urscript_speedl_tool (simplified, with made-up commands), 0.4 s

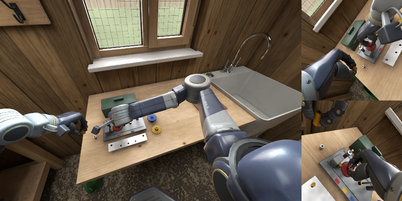R -186 508 334, 0 100 5, -62 -4 78, 8, tips 14 35 124, 24 59 126, 6 56 125, -10 43 56, -22 42 51. L -312 429 252, 0 100 0, -17 0 -99, 5, tips 15 -35 125, 24 -55 125, 7 -54 126, -10 -42 57, -22 -41 51. Base. Head -18 43. Camera 544, 0 69 72, 100 0 0

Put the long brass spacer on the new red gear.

right: speedl(in_tool([-0.001, 0.002, -0.060, 0.00, 0.00, 0.00]), a=5)
right: rq_move(213)
right: set_thumb([-0.003, -0.027, 0.005])
right: set_index([0.001, 0.026, 0.005])
right: set_middle([0.000, 0.016, 0.003])
right: set_ring([0.000, 0.000, 0.000])
right: set_little([0.000, 0.000, 0.000])
left: speedl(in_tool([0.000, 0.000, 0.000, 0.00, 0.00, 0.00]), a=5)
left: rq_move(255)
left: set_thumb([0.000, 0.000, 0.000])
left: set_index([0.000, 0.000, 0.000])
left: set_middle([0.000, 0.000, 0.000])
left: set_ring([0.000, 0.000, 0.000])
left: set_little([0.000, 0.000, 0.000])
set_base([0.000, 0.000, 0.000])
set_head([0.00, 0.00])
